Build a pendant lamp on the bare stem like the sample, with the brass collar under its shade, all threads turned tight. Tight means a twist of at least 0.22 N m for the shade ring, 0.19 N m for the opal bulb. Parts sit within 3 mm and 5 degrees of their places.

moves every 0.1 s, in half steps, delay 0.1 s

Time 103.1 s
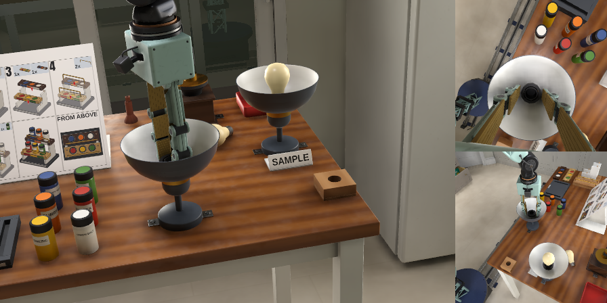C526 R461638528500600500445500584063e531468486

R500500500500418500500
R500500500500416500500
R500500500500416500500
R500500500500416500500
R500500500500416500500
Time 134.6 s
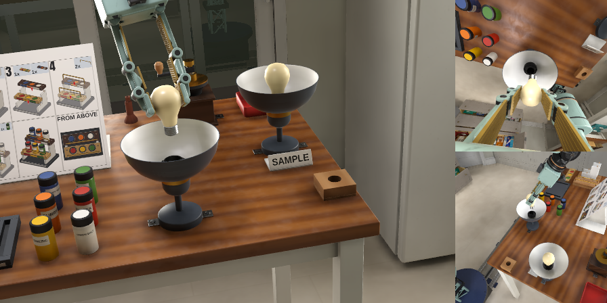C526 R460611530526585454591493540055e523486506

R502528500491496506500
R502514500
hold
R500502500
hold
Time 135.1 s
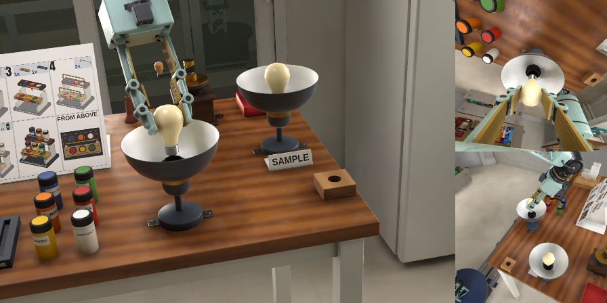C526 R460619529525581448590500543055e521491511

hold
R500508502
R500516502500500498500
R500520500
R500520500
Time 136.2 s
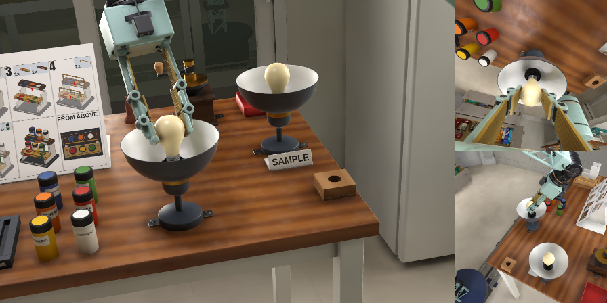C526 R460624529526581447590499543055e519494512

hold
hold
hold
hold
hold
R502498500507500505500
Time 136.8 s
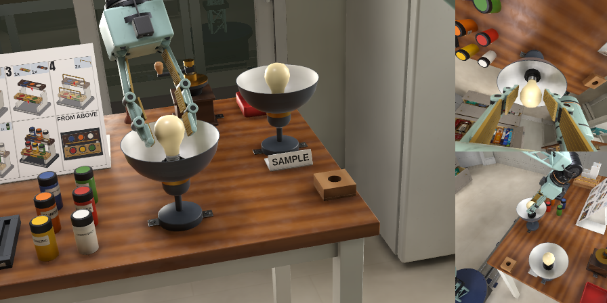C526 R460624529526581448590499543072e518494512

R502496498518500509500
R501494496529500513500
R499496496534500516500
R501496496536498518500
R502494498536498518500
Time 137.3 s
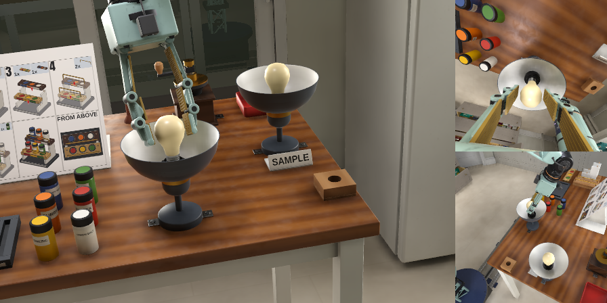C526 R460624529519591462590499543072e524482503

R502496498536500518500
R502498498538500517500
R501496496534500516477
R499496496529500513500
R500498500520500508500
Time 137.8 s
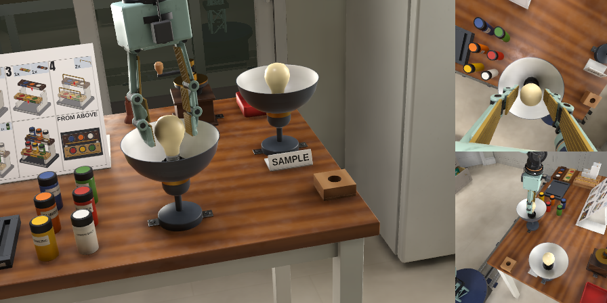C526 R461623528504600491590500543072e535465487

hold
hold
hold
hold
hold
R500500500500512500500
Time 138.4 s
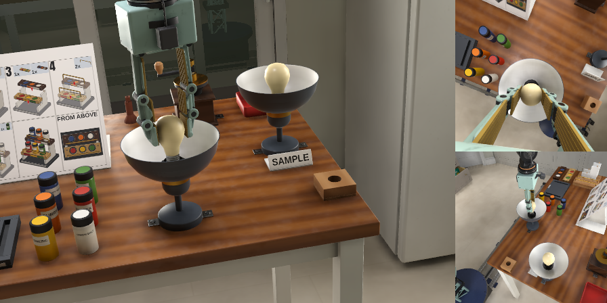C526 R461623528500600500590500543055e538462483

R500502500500526500500
R500502500500550500500
R500502500500572500500
R500502500500582500500
R500502500500584498500
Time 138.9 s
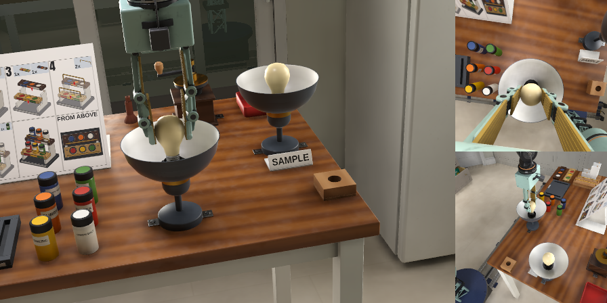C526 R461623528500600500600500510055e538462482

R500502500500584500500
R500502500500584500500
R500502500500584498500
R500502500500584500500
R500502500500584500500
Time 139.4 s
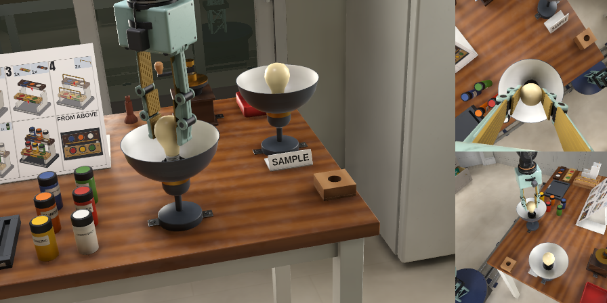C526 R461623528500600500578500438055e538462482

R500502500498584500500
R500502500498582500500
R500502500500582500500
R500502500500584500500
R500502500498584500500
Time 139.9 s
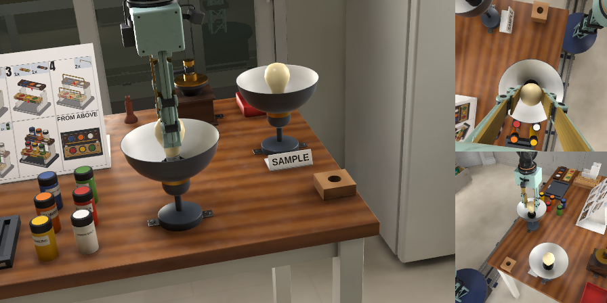C526 R461624528500600500513500401055e538462482

R500502500498584500500
R500502500500584500500
R500502500500584500500
R500502500498584500500
R500502500500584500500
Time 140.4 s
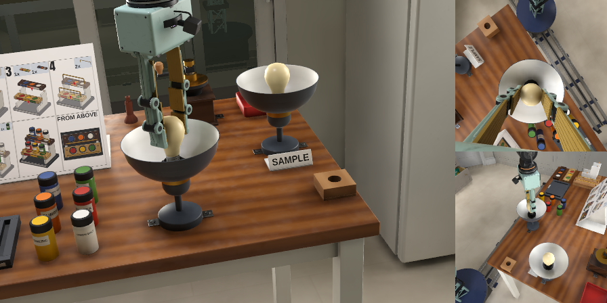C526 R461624528500600500440500420055e538462483

R500502500500582500500
R500502500500584502500
R500502500500584500500
R500502498500584500500
R500502500500584502500
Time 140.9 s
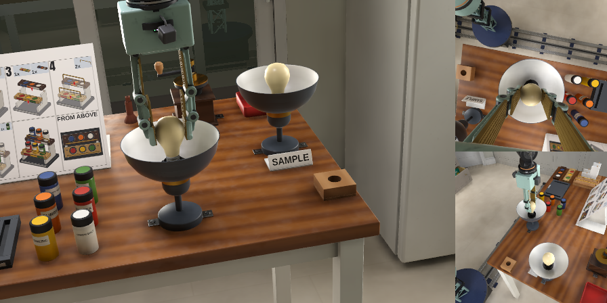C526 R461624528501600500401501485055e537462483

R500502500500584502500
R500502500500584500500
R500502498500582502500
R500502498500582502500
R500502500500584502500
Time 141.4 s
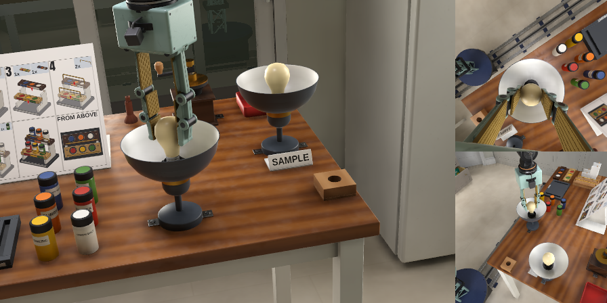C526 R461624528501600500419500558055e538462483

R500502500500584502500
R500502500500584502500
R500500500500584500500
R500500500500584500500
R500500500500580500500
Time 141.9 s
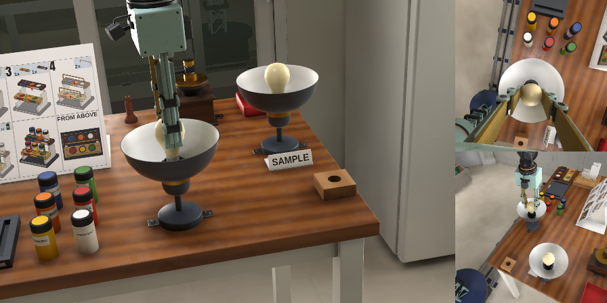C526 R461624528500600500482500598055e537462483

R500500500500566500500
R500500500500548500511
R500500500500526500500
R500500500500510500500
hold
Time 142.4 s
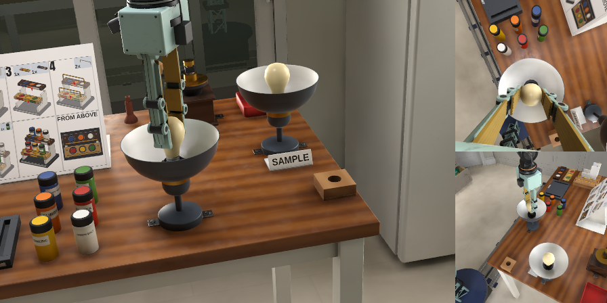C526 R461624528500600500534500594055e538462483

hold
hold
hold
R500500500500466500500
R500500500500432500500
R500500500500418500500
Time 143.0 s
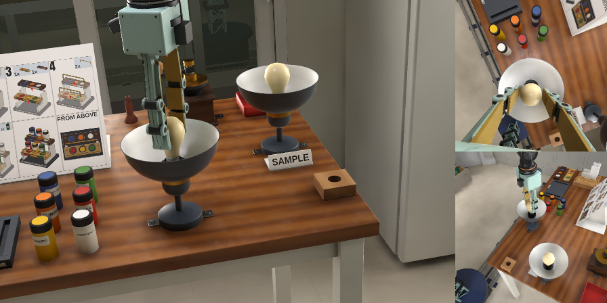C526 R461624528500600500527500596066e538462483

R500500500500418500500
R500500500500418500500
R500500500500416500500
R500500500500418500500
R500500500500418500500
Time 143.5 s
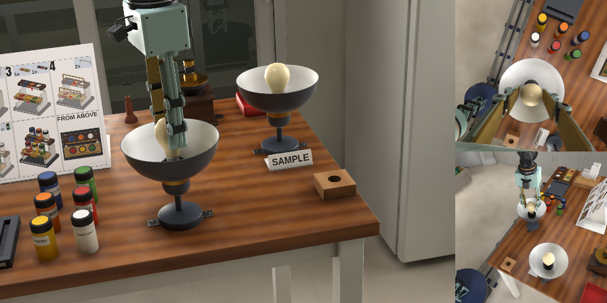C526 R461624528500600500453500588066e538462483

R500500500500418500500
R500500500500418500500
R500500500500418500500
R500500500500418500500
R500500500500418500500
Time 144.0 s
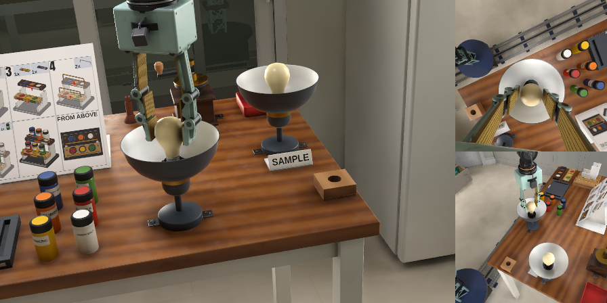C526 R461624528500600500405500531066e538462483

R500500500500418500500
R500500500500418500500
R500500500500418500500
R500500500500418500500
R500500500500420500500
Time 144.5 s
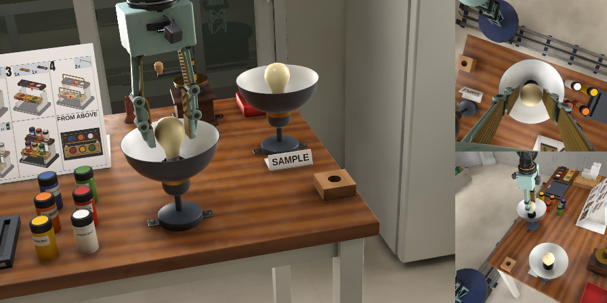C526 R461624528500600500410500457066e538462483

R500500500500420500500
R500500500500418500500
R500500500500418500500
R500500500500418500500
R500500500500418500500
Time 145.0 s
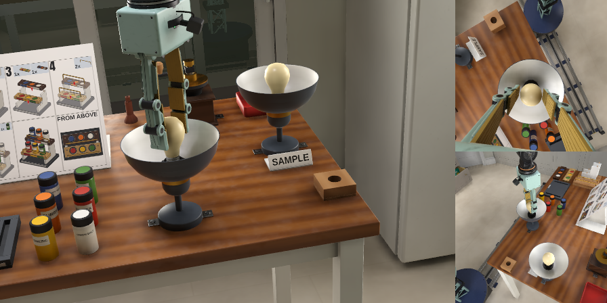C526 R461624528500600500464500407066e538462483

R500500500500418500500
R500500500500418500500
R500500500500418500500
R500500500500418500500
R500500500500418500500
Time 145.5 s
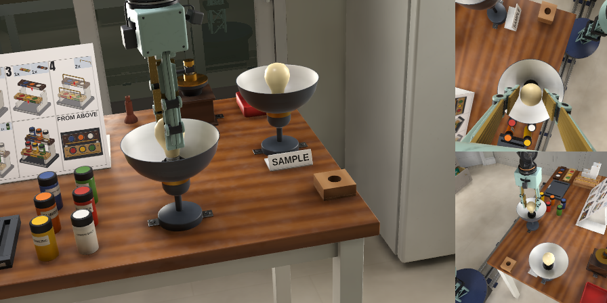C526 R461624528500600500538500407066e538462483

R500500500500418500500
R500500500500418500500
R500500500500418500500
R498500500500418500500
R498500500500418500500
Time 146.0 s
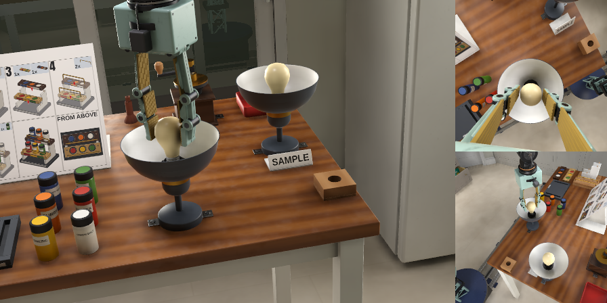C526 R461624528500600500591500459066e538462483

R500500500500418500500
R502500500500418500500
R500500500500418500500
R500500500500418502500
R500500500500422500500
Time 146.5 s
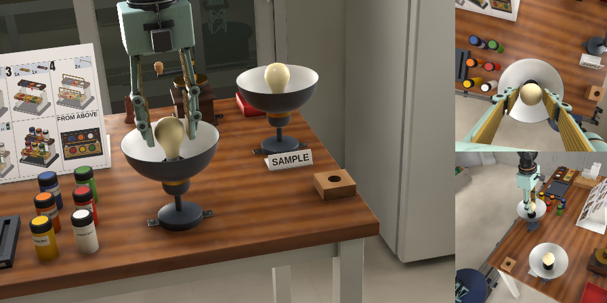C526 R461624528500600500594500533066e537462483

R500500500500436500500
R498500500500454500483
R500500500500474500500
R500500500500490500500
R500500500500498500500
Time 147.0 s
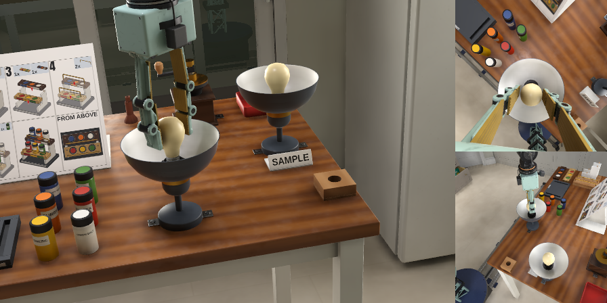C526 R461624528500600500566500575061e537462483

hold
hold
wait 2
R500502500500534500500
R500502500500568500500
R500502500500582500500
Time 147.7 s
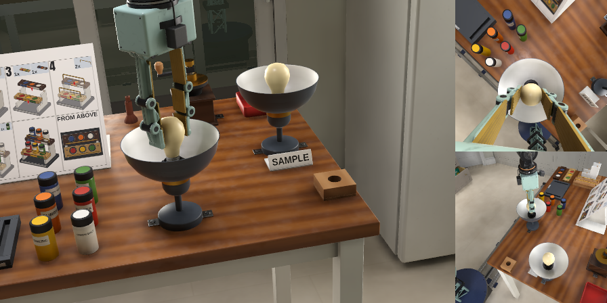C526 R461624528500600500571500570055e538462483

R500502500500582500500
R500502500500582500500
R500502500500582500500
R500502500500582500500
R500502500500582500500
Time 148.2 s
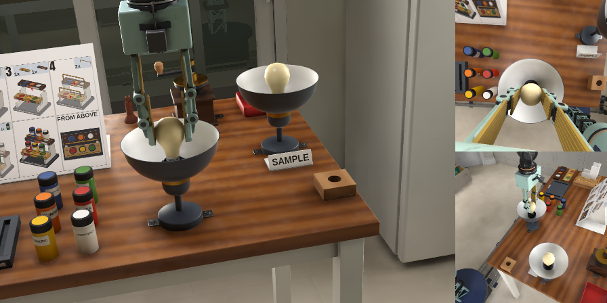C526 R461624528500600500600500502055e538462483

R500502500500582500500
R500502500500582500500
R500502500500582500500
R500502500500582500500
R500502500500582500500
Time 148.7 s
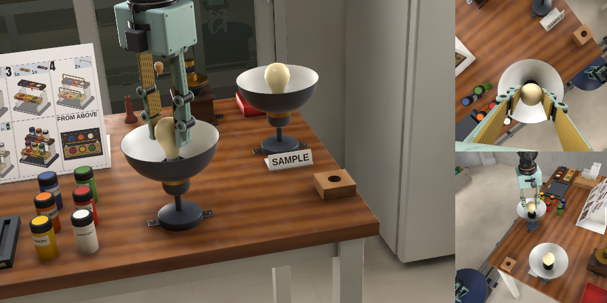C526 R461624528500600500574500432055e538462483

R500502500500582500500
R500502500500582500500
R500502500500582500500
R500502500500582500500
R500502500500582500500
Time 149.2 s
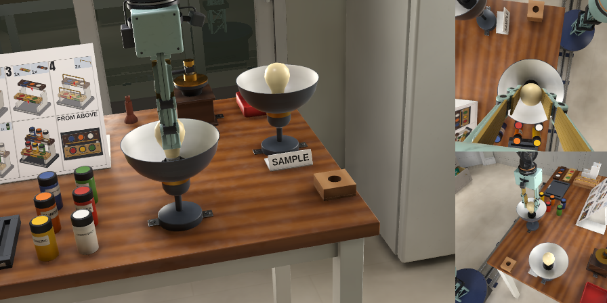C526 R461624528500600500507500400055e537462483

R500502500500582500500
R500502500500582500500
R500502500500584500500
R500502500500584500500
R500502500500582500500
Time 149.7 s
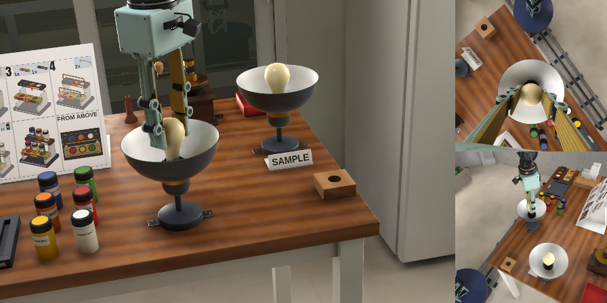C526 R461625528500600500436500423055e537462483

R500502500500582500500
R500502500500582500500
R500502500500582500500
R500502498500582500500
R500502498500582500500
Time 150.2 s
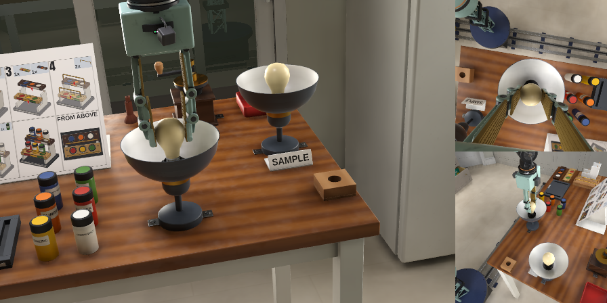C526 R461625528500600500401500488055e537462483

R500502500500582500500
R500502500500582500500
R500502500500582500500
R500502498500582500500
R500502500500582500500
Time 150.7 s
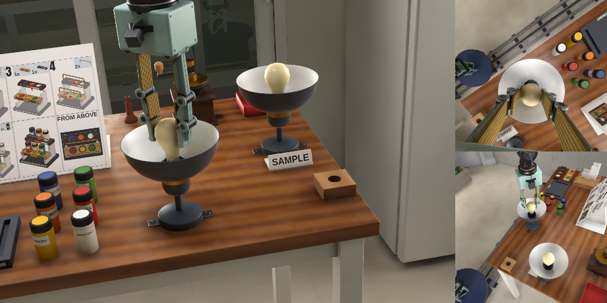C526 R461625528500600500420500559055e537462483

R500502500500582500500
R500502500500582500500
R500502500500582500500
R500502500500584500500
R500502500500578502500
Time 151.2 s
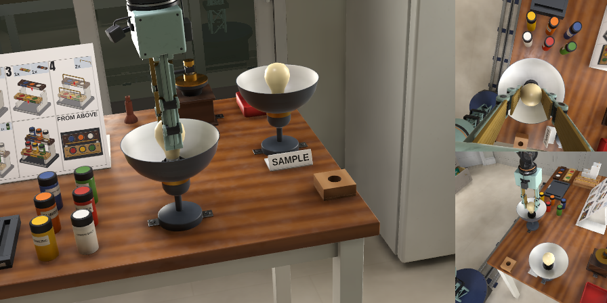C526 R461625528500600500482500598055e537463483

R500502500500566502500
R500502500500548500511
R500502500500526500500
R500502500500510500500
R500500500
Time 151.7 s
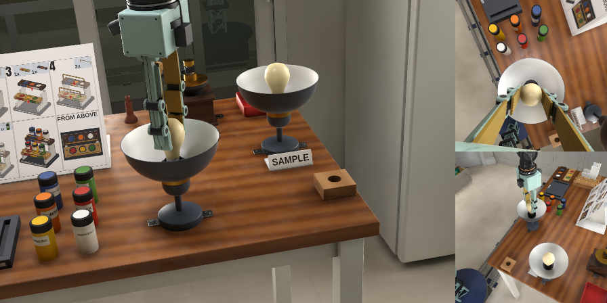C526 R461625528500600500534500594058e537462483

hold
hold
hold
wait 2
R500500500500466500500
R500500500500434500500
